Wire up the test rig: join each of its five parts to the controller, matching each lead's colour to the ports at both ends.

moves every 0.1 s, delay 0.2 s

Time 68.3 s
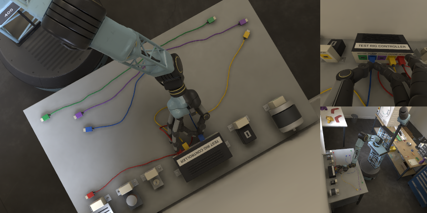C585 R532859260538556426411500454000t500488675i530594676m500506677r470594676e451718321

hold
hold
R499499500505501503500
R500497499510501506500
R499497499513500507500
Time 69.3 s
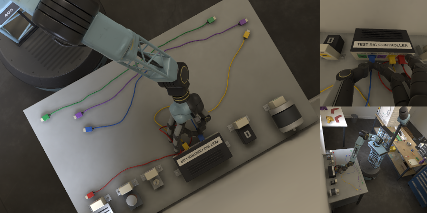C585 R532859260533572438411501454000t500487675i530594676m500506677r470594676e448712322

R494499511t500529483
R495501509
R495500508
R497500506
R498500503
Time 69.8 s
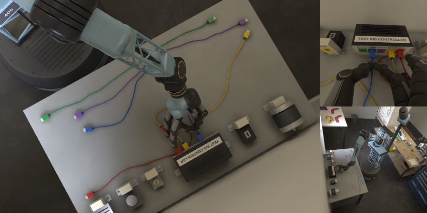C585 R529859265532572438411500454000t500489675i530594676m500505677r470594676e447710324

hold
hold
hold
R500500501
Rt500527485i500503499m500461473r500503499
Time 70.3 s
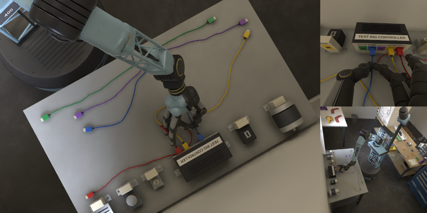C585 R529859266532572438411500454000t500489675i530594676m500505677r470594676e447710324

Rt500515492i500512494m500478486r500513493
Rt500499499i500522488m500502498r500520488
Rt500492501i500521487m500512501r500524485
Ri500516489r500518487
Ri500511491r500511491
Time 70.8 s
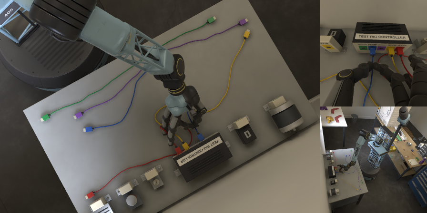C585 R529859267532572438411500454000t500488674i530611668m500508676r470609668e447710324

Rr500506495
Rr500504496
R501499499
R502500498r500506494
R504500496t500499500r500504496
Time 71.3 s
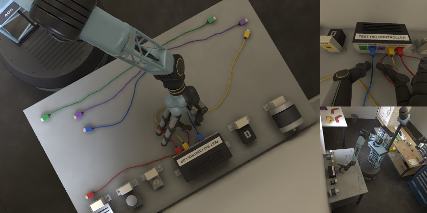C585 R529859267532572438411500454012t500481676i530623658m500517678r470621660e447710324

R505500494r500503497
R506500492r500503497
R505500492r500503497
R504501492r500506495
R504500493
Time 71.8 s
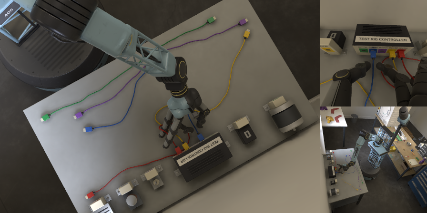C585 R531859264532572438411500454013t500480676i530623658m500517678r470619662e448712324

R503500494r500505496
R502499496r500503497
hold
Rr500501499
R500500500
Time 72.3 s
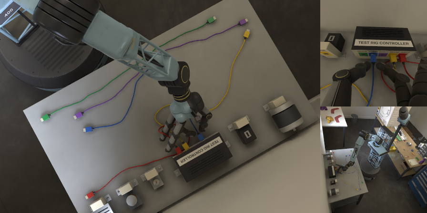C585 R533859261532572438411500454013t500480676i530623658m500517678r470624658e448713323

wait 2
R500500499t500503500m500498500
Rt500504500m500496500
R500500498t500504500
Rt500504500m500496500
R499500498t500504500m500496500
Rt500504500m500496500
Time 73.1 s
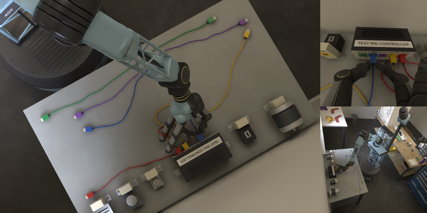C585 R533859261532572438411500454007t500483676i530623658m500514678r470625657e448713323

Rt500505500m500496500
R499500499t500505500m500496500
Rt500505500m500499500
Rt500506500m500501500
Rt500506500
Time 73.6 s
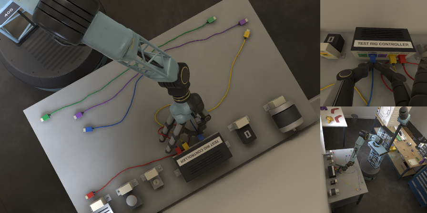C585 R533859260532572438411500454000t500488676i530623658m500509678r470625657e448713323

Rt500506497i500501499m500491496r500499501
Rt500517491i500498502m500471486r500495504
Rt500528483i500494505m500457473r500493506
Rt500531480i500491507m500453467r500493506
Ri500491507r500492506
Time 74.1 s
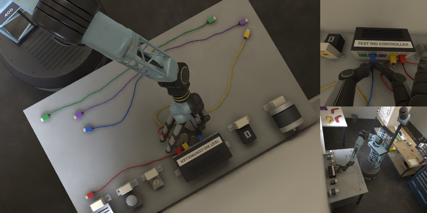C585 R532859260532572438411500454000t500491676i530621661m500509678r470621660e448713323

Ri500494504r500492506
Ri500498502r500492506
Rr500492505
Ri500501499r500492505
Ri500499500r500493504
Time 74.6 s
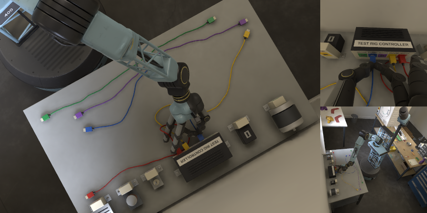C585 R532859260532572438411500454000t500491676i530608670m500509678r470610669e448713323

Ri500497502r500493504
R499501499498501499500i500495503r500494503
R499501499497501498500
R499502499495501498500r500496502
R499501498494500497500i500498501r500496502
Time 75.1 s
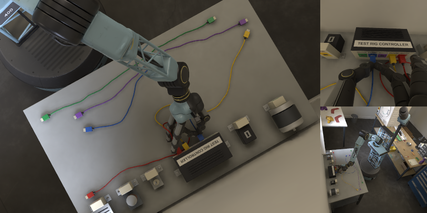C585 R533859261533570437411500454000t500491676i530604673m500509678r470600674e448713322

R499502498492500496500
R500502497492500495500
R500503496492501496500i500498501r500498501
R502501494493501496500
R503501492495501497500
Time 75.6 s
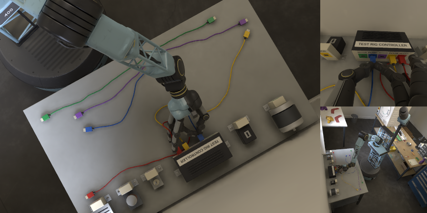C585 R533859261537560429411500454000t500491676i530602674m500509678r470596676e450717321

R503501490
R503501488i500498501
R504501487
R504502486
R503503487
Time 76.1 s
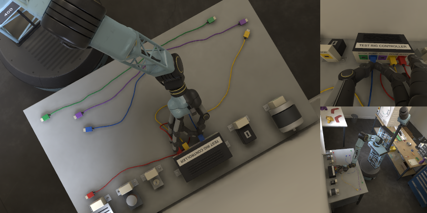C585 R533859260538557427411500454000t500491676i530600675m500509678r470595676e451718321

R502502491
R501502496
R499502499
R497502501
R496501500
R496501500
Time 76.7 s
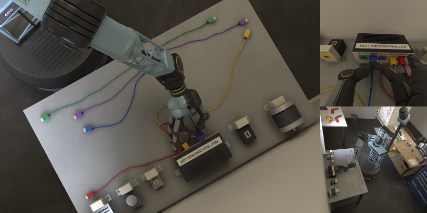C585 R533859261538556427411500454000t500491676i530599675m500509678r470595676e451718321

hold
hold
R498501499t500531481m500455468r500500499
R499501498t500520488i500507496m500468479r500508495
Rt500500497i500515491m500493494r500517491
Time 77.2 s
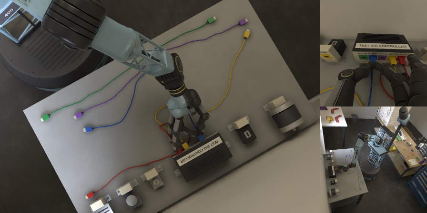C585 R533859261539556426411500454000t500491676i530599675m500509678r470595676e452718321

R498500500t500488500i500523484m500510499r500523486
R496498503t500486501i500518486m500513501r500519487
R496496507500500500500t500487501i500510492m500512502r500513489
R496494512500497500500t500494500i500505495r500508493
R497492516501494501500t500499500i500502498
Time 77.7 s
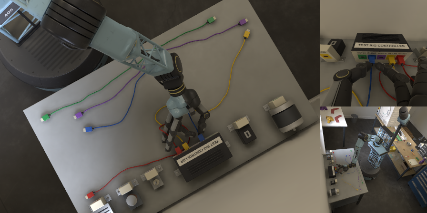C585 R532859261538556426411500454014t500480676i530621660m500517678r470619662e451718321

R500492518501490502500
R503493519502487502500i500504496
R506496520503484502500
R509496520503482503500r500501499
R511497521503480504500
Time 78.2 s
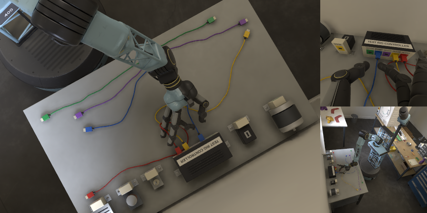C585 R533855271549559436421500439020t500477676i530621660m500521678r470624657e446711321

R512498521503480504500
R512498520503480504500
R513498521503479504500r500500501
R514499521502479504500
R513499521501479503500
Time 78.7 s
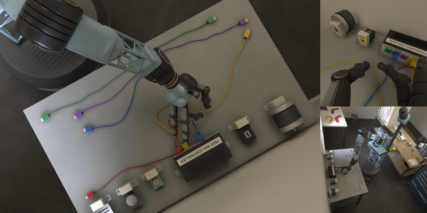C585 R539855282563565458446498416020t500477676i530621660m500521678r470626656e439708316

R514499522501479502500
R514499521501479502500
R515500521501479502500
R515500523501479502500
R515500523500479501500
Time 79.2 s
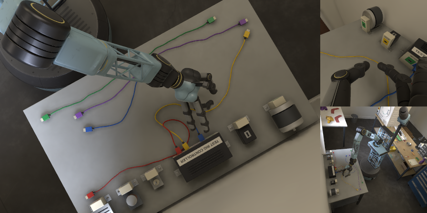C585 R546854292570568480475497403020t500477676i530621660m500521678r470625657e433710309

R516500523500479501500
R516500524500479500500
R517500524501479500500
R517500524501479499500
R518500524500479499500
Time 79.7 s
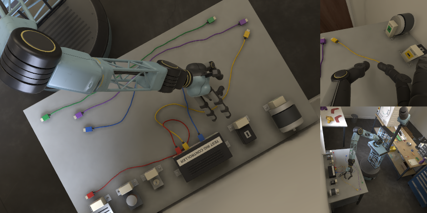C585 R554854305571570505511496401020t500477676i530622660m500521678r470625657e426719297

R518500525500479499500
R518499526500479499500
R518500526501480500500
R519500526500480500500
R520500528500479499500e512548492
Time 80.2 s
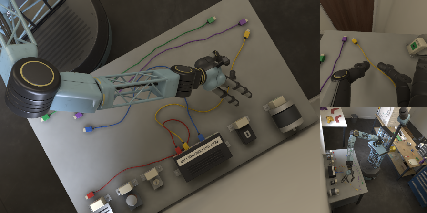C585 R563854319564570532549496413020t500477676i530622660m500521678r470625657e423743283

R520500529500479499500e516546497
R520500529500480500500e524540505
R521500531500480500500e530536512
R521501530499480500500
R519503526499480500500
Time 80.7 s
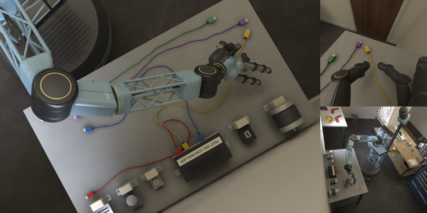C585 R573854334548570552577495436020t500477676i530622660m500521678r470625657e433763283

R516504522499481500500
R512508516499482500500
R507509508499485500500
R504509503499488500500
R501507500499492500500
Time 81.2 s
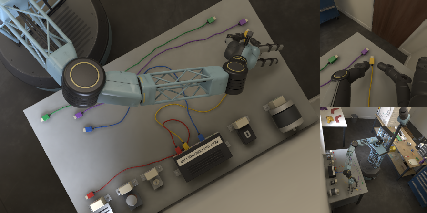C585 R580857344529571564593494464020t500477676i530622660m500521678r470625657e448776294

R501504500500496500500
R500502500500498500500
hold
hold
hold
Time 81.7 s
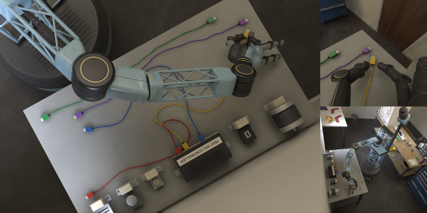C585 R580859344524572566596494472020t500477676i530622660m500521678r470625657e452779297

R500501500
R500503501500501500500
R500505503500502500500
R500507504500503500500
R500510504500503500500
R500513503
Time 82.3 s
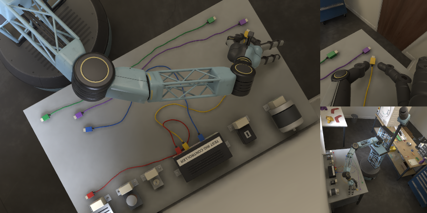C585 R580861345525572565595494470020t500477676i530622660m500521678r470625657e452780297

R500513502500501500500e499509498
R500510501e499508498
R500507500e499506500
R500504500
hold
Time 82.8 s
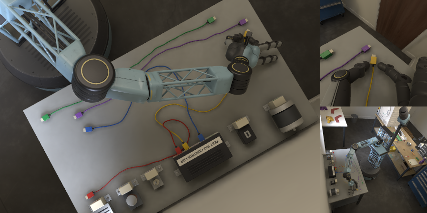C585 R581867346527572564594494468020t500477676i530622660m500521678r470625657e451783296

hold
R501501500t500501500i500503497m500498500
R501500500t500504500m500495500
hold
R500501500t500504500m500495500
Rt500504500m500495500
